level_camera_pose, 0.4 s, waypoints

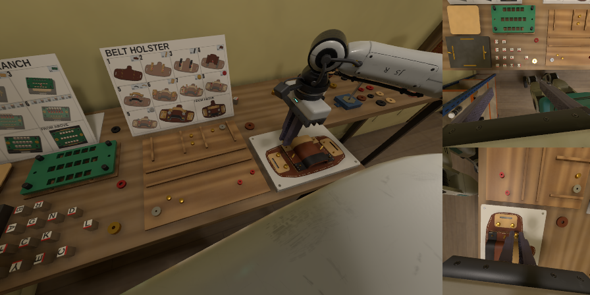R 204 395 342, 0 100 -1, -25 0 97, 13. L -378 160 0, 0 100 0, 90 0 43, 128. Base. Head -25 52. Camera 474, 0 79 62, 100 0 0
R551599336500600499475500597013 L405540250500600500590500543128 B500500500 E500500

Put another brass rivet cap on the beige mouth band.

R556604338500600500470500595000 E501500
